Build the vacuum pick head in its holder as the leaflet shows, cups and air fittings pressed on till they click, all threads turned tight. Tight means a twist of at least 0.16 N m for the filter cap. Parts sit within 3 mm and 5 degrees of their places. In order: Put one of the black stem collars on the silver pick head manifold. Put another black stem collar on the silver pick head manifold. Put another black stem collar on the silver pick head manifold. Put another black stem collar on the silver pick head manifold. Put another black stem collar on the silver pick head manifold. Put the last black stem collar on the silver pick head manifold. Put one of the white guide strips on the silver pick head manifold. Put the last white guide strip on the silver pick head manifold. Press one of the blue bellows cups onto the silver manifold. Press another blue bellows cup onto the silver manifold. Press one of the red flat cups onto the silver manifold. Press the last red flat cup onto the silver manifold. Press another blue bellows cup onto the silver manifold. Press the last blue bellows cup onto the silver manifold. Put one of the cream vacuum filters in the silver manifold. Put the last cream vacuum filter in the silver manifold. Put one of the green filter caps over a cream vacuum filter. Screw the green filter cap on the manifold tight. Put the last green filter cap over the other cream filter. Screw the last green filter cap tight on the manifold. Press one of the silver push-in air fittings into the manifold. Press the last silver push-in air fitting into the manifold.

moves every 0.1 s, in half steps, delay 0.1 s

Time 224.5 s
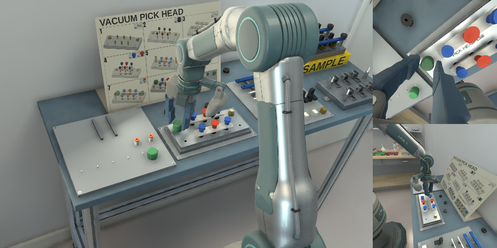C542 R523697459500600499593500464034e549576388

R497506502500486500500
R497502500500494500500
hold
R500496497
hold
R500498497503502500484
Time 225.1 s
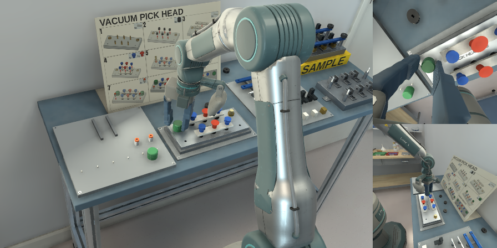C542 R522698459500600499596499471034e549576389

hold
R500496497500500500500
hold
hold
hold
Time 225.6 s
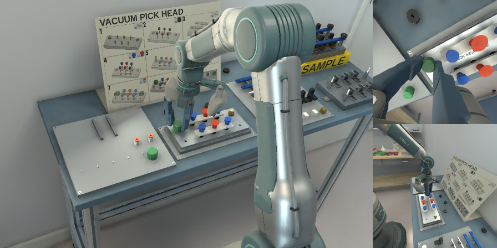C542 R522698459500600499596499470028e549576388

R500498497500504500500
R499498496501526502500
R497498492501554502500
R495498489500578500500
R492498489501592502500
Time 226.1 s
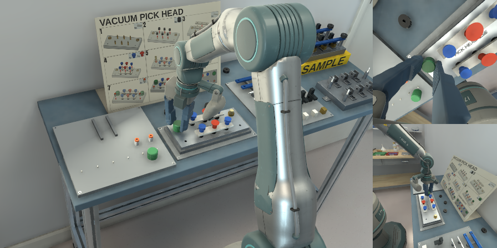C542 R521698458500600499578499438028e549576388

R490498490501598502500
R487498492501602502500
R485498493500602503500
R485498496501600502500
R484498499501600502500
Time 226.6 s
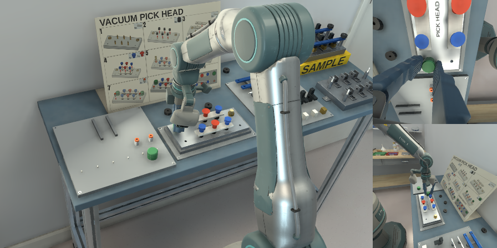C542 R519698457500600500503500400028e548576387

R486498500501602502500
R485498503501602502500
R486498505501600502500
R489498508501600502500
R490498510503600500500
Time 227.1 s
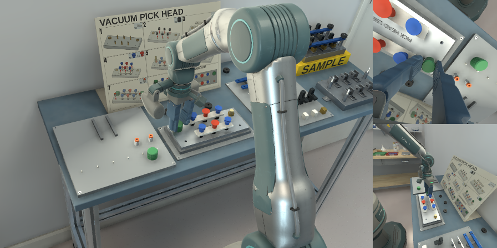C542 R516698459500600499414500448028e546577388

R493498510503600500500
R494498512503602500500
R496498512503602500500
R499498513502600499500
R501498512502600499500
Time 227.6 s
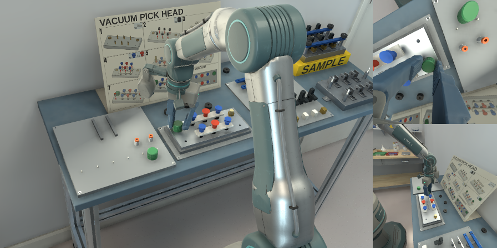C542 R515698462500600500409500541028e546578390

R505498511502602499500
R507498510502602499500
R507498507502600499500
R508498504502590499500
R507498503502578499500
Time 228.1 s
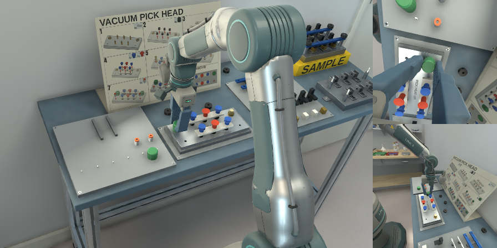C542 R517698464500600500469500595028e546579392

R506498501500560497500
R502500499500542500500
R500500500500522500500
hold
R498500501503502500500
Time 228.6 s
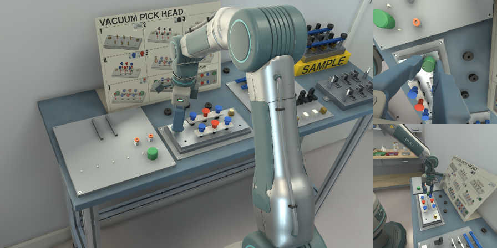C542 R519698464501600499508501600028e547579392

hold
hold
R500500500502514499500
R501500502502524499500
R500500500501518502500
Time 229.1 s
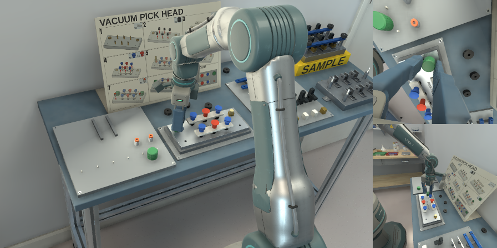C542 R519698464501600500515500599028e547579392

hold
hold
R498500501500504500510
R498500501500504500509
hold
hold
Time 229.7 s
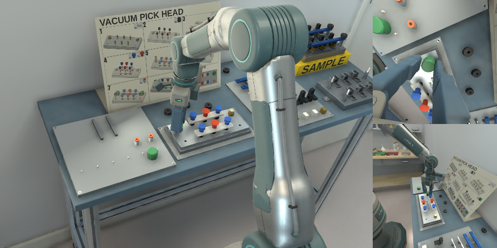C542 R519699465501600500520500598037e547579392

hold
R502492499
R500488500
R500478500
R499472496500498500500
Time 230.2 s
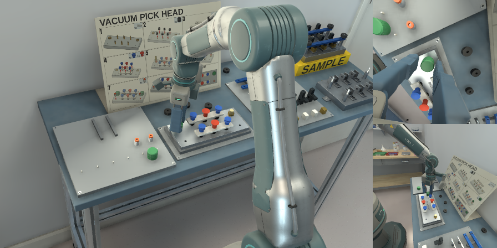C542 R519697465501600500521500598037e547578391

R497470490500484500500
R492474486500468500500
R489478481500452500500
R488482476500440500500
R488486472500436500500
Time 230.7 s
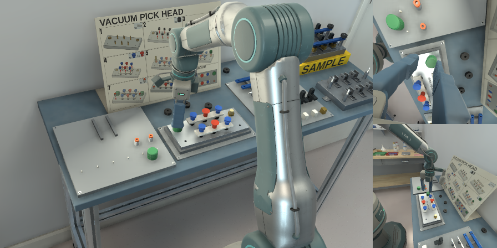C542 R518691462501600500498500600037e548576387

R486488473500434500500
R486490473500434500500
R486492473500436500500
R486492473500436500500
R488492472498434501500
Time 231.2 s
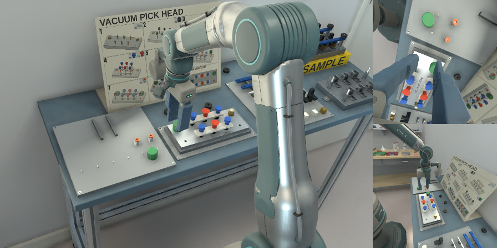C542 R513688455501600501435500576037e547572380

R486494473498434501500
R486496473500436500500
R485496472500436500500
R485496472500434500500
R488498472498434501500
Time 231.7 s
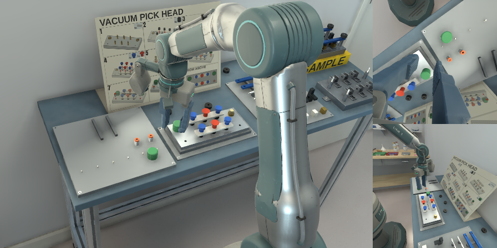C542 R510687448500600501405500530037e547571377

R488498472498436501500
R486498473500436500500
R485500472500436500500
R485502472500434500500
R486502473500434500500
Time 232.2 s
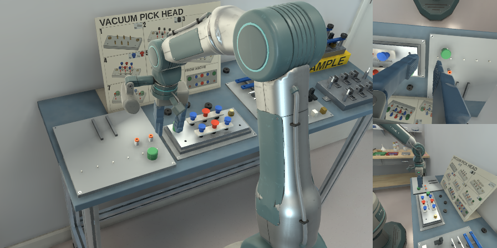C542 R506688441500600501405500468037e547569373

R488504472500436500500
R488504472498436501500
R489506474497434500500
R488510476499436498500
R488514476500448500500
